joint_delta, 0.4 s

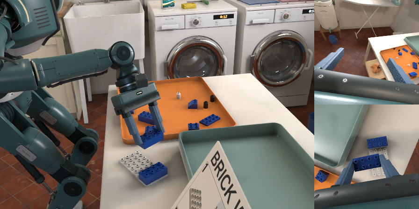R joints 44 72 -48 102 -130 84 77, 476 -486 83, 29 -36 -88, -78 -63 0, 62. L joints 5 97 25 131 -93 54 30, 442 282 379, 82 -29 -50, -35 -93 -4, 110. Torso joints 341. Base. Camera 494 -1158 510, 1 89 -46, 100 -3 -5

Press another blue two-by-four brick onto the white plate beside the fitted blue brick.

R455539498467509436512490 L500500500500500500501500 B500500500
